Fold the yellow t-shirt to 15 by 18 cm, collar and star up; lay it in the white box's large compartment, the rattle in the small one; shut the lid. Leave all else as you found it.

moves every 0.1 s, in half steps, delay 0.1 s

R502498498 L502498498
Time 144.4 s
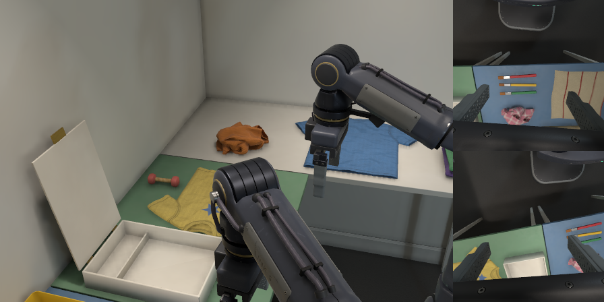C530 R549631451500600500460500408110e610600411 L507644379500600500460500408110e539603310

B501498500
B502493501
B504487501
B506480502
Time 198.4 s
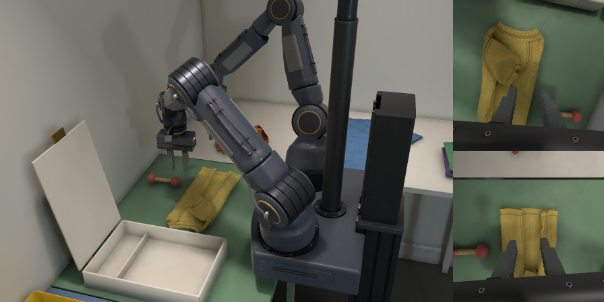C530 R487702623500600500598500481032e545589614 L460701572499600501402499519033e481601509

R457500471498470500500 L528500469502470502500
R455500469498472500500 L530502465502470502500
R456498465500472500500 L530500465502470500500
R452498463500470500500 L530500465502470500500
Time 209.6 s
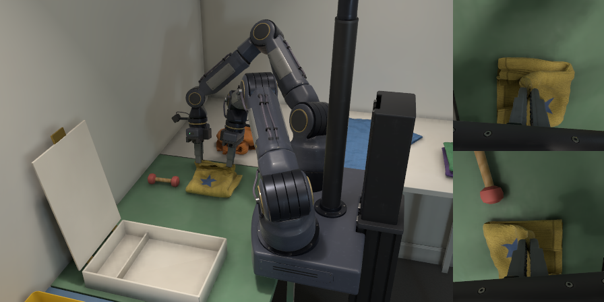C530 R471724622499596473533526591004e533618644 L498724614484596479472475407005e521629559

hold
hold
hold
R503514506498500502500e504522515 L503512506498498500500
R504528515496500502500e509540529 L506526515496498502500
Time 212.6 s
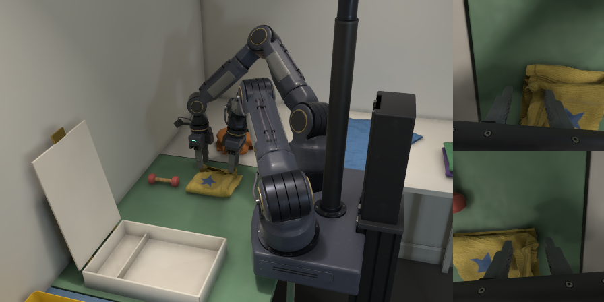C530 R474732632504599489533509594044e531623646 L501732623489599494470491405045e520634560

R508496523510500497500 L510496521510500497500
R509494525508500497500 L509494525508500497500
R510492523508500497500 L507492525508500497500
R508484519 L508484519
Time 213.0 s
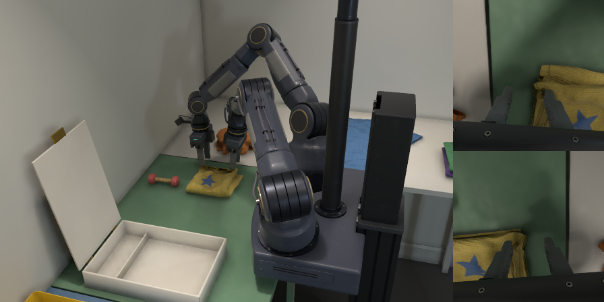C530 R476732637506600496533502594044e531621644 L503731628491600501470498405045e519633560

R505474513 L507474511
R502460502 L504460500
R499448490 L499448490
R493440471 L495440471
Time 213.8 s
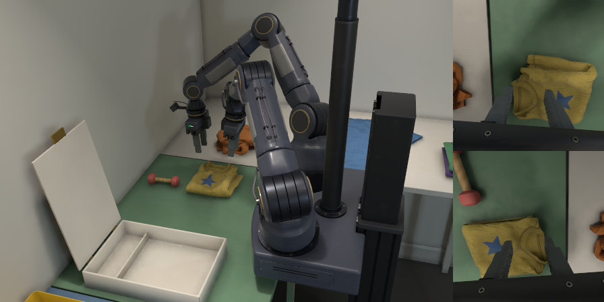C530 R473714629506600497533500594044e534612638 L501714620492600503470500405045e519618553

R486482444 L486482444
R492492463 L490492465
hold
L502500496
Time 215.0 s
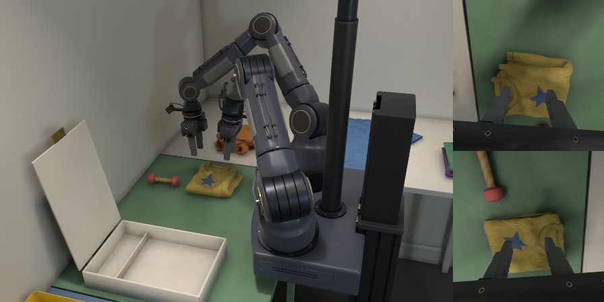C530 R471713622505600493533505594049e531611637 L499713613490599497470494405050e518612548

R511538527483500506500 L509538525485500506500
R511540529483500504503 L509540527483500506504
R511540527485502504500 L511542527483498504500
R512538523485502506503 L510540523485498504503
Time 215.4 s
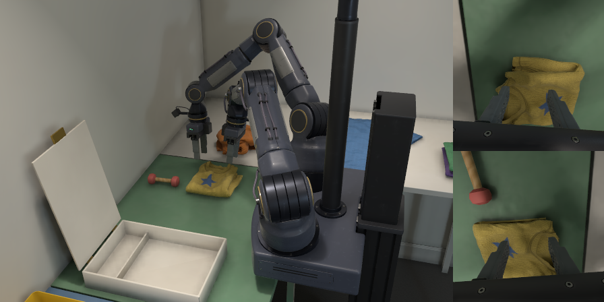C530 R473722628502598481533518593055e535617644 L501721619486598485471482406054e521626557

R510536517483500506500e522550539 L508536517485500506500
R507532513483500504500e524558541 L505532513485500506500
R503526508490500503500e519552532 L503528506489500505500
R500520502496500502500e510536519 L502522498496500502500
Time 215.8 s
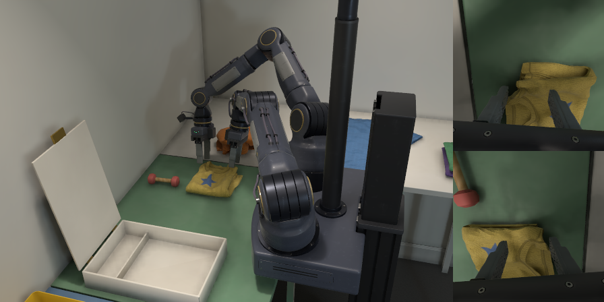C530 R474729632498595469533530590058e540627651 L502729623483595474473470409057e523645564

R500518496e505526513 L502518496
R501518494e503528512 L500516496
R500516496e501520508 L500516496
R502516498 L500516496
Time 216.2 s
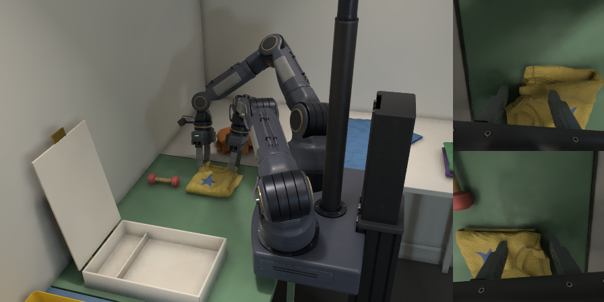C530 R474734632498595468533531589058e541634655 L502733623482595473473469409057e523651565

R500512496 L500514496
R500512496 L500512496
R500510496 L500508496
R500506496 L500506496
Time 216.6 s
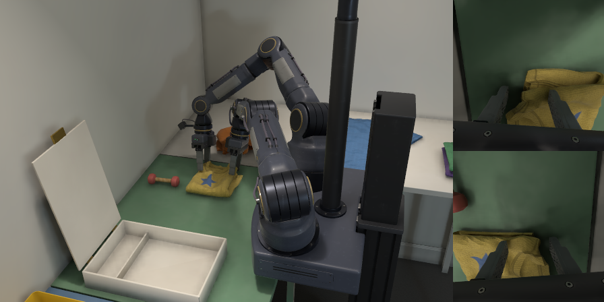C530 R474737632498595468533531589058e540636655 L502737623482595473473469409057e523653566

R500502498 L502504496
hold
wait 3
R500500498
R500502496500500502492 L500500496500500500494
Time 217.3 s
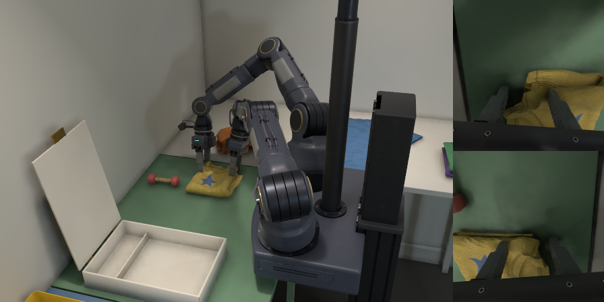C530 R474737632498595469533530589058e540637655 L502738623482595474473469409057e523653566

R501502494 L501502494
R499504490500500500486 L499502492500500500488
R497504488 L499504490
R497500490500500500495 L497502490500500500490
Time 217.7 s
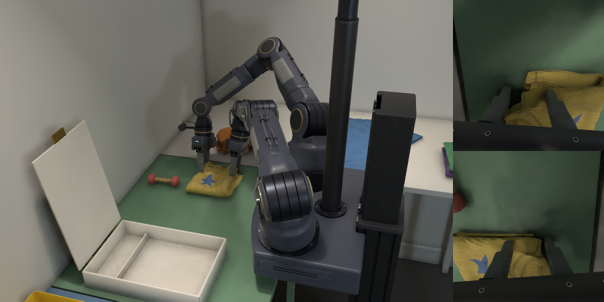C530 R474738631498595469533530590044e539637655 L502738622482595474473470409045e523652566

R499502490 L497502490
R501502492498500502492 L499502490500500500494
R499502490 L499502490
R499500492500500500497 L499500492498500500495
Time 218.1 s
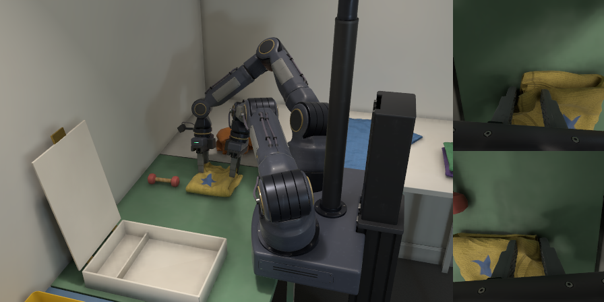C530 R474738630497595468533531589031e539637655 L501738621483595474473470409034e523650565

R499502490 L499502492
R499500490500500500496 L499500492500500500496
R499502492 L499502492
R499500492500500500496 L499500492500500502496
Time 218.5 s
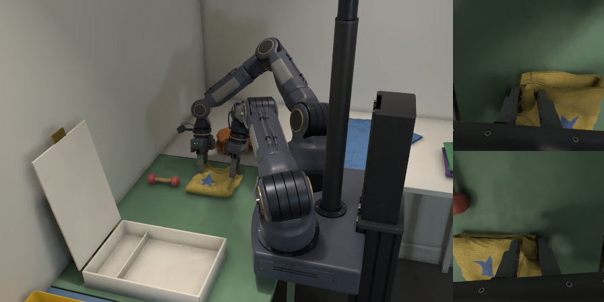C530 R473739629497595469533530589025e538637655 L501739620483595473472469409025e523650565

L499502492
R501502494500500500495 L499500492500500500496
R501502494 L499502492
R501500492500500500496 L501502494500500500495
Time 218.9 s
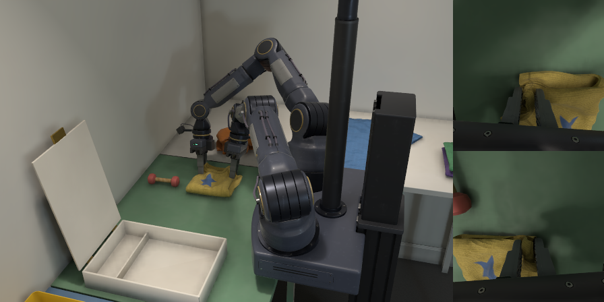C530 R473739628498595469533530590017e537637655 L501739619483595473473469409018e523648565

R499502492 L501502494
R501502494500500500493 L499500492500500500493
R501500494500500500493 L499500492500500500493
R501502492 L499502492
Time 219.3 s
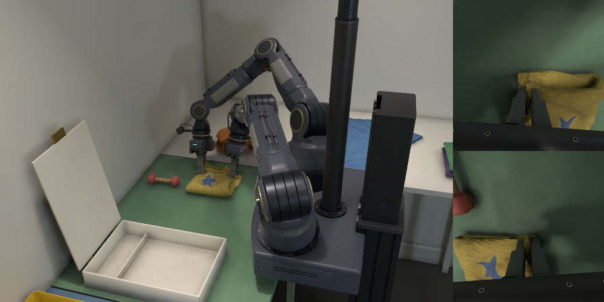C530 R472739627497595469533531589008e537637654 L500739618482595473473469409007e523647565

R501502494
hold
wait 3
R501492494502500500500 L501494492504500498500
R501482492504500498500 L501484490
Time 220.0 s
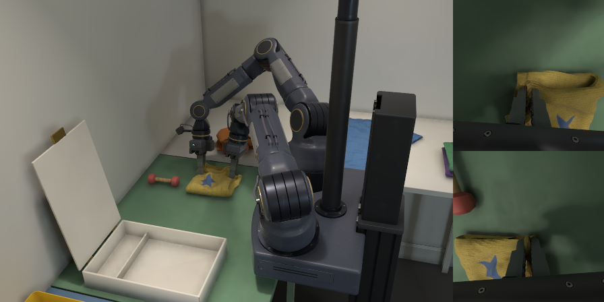C530 R472739626497595468533531589007e537637654 L500739618482595473473469409007e522647565

R499472488506500499500 L499472488506500499500
R497466488506500499500 L499466488506500499500
R497460488506500499500 L500460486506500499500
R497460488506500499500 L500460486506500499500
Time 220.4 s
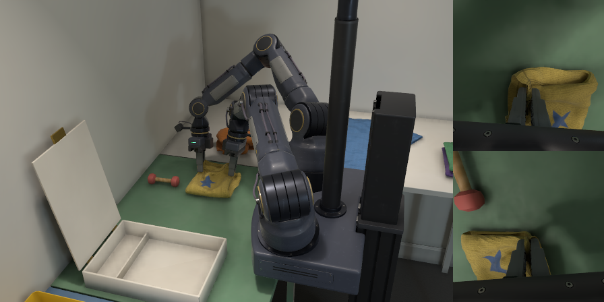C530 R472734624498596472533527590006e536632652 L499734616483596477473473408007e522638562

R497462488506500499500 L497460488506500499500
R497466488506498499500 L497464488504500498500
R499468490506500499500 L497470490504500498500
R499476490504500498500 L499476490504500498500
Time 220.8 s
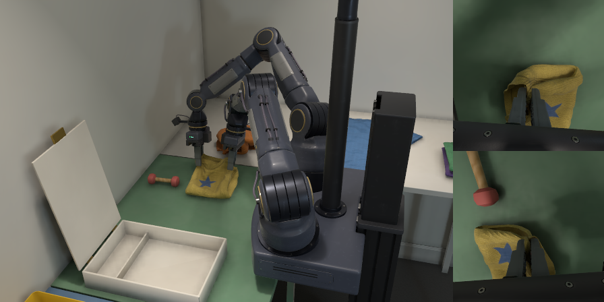C530 R471726622500597476533523592006e536626649 L499726613484597481472477407007e521628559

R501486494
hold
hold
hold
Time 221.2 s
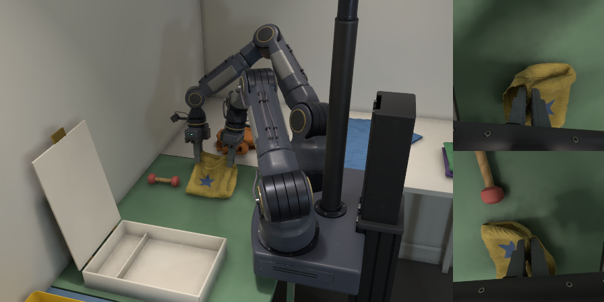C530 R471723621500597478533521592006e535624648 L499723612485597482472479406007e521625557

L502498498502500500500
hold
hold
L500498496
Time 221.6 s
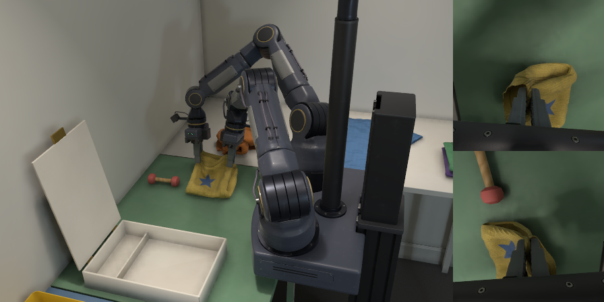C530 R471723621500597478533521592006e535624648 L499723613485597483472479406007e521625557

hold
hold
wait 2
R497484490504500498500 L499484492502502498500
R496470479 L496470481504502498500
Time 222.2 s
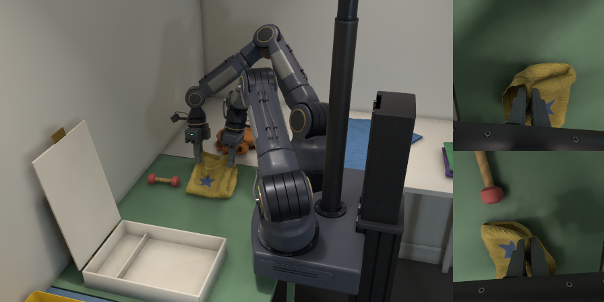C530 R471723621500597478533521592006e535624648 L499723612485597483472479406007e521625557

R493458471504500498500 L495458473504500498500
R493454471504500498500 L493454471504500498500
R491450469506500499500 L493452469504500498500
R492450467 L492450467504500498500
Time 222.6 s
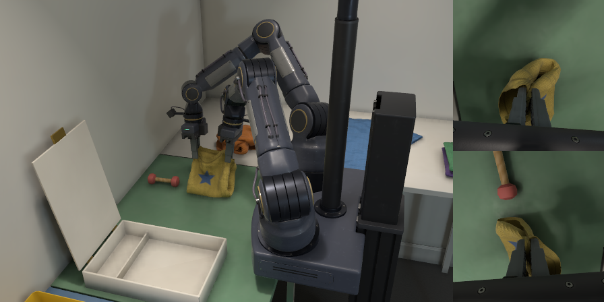C530 R469714616502598481534517593006e534619644 L497714607487598486471483406007e520616551

R492450465504500498500 L492450465504500498500
R492452465504500498500 L490452465504500498500
R490454465504502498500 L490456463504504498500
R492458465504506498500 L490458461504508500500
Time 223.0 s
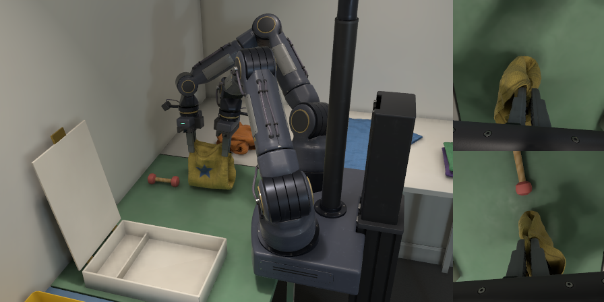C530 R467704609503599484534514593006e533613639 L495704600488599490470486405007e519606543

R490456465504508498500 L489456457502510500500
R492458463504510498500 L487458454502510498500
R490460463502510500500 L487460454502510498500
R490464463502510500500 L487464452502508498500
